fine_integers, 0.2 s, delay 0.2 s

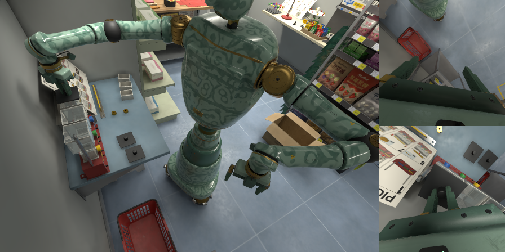R 546 -439 1093, 0 0 -100, -43 90 0, 20. L 295 357 1025, 0 -1 -100, -34 94 -1, 110. Base. Camera 679 347 1680, -52 -37 -77, -68 73 10
54571,-43913,109293,6885,-30610,37,2046,29500,35730,102509,5462,-30926,103,11000,0,0,0

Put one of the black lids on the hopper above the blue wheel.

54509,-43885,107433,6783,-30758,89,0,29492,35731,102508,5461,-30928,102,11000,0,-2,-1
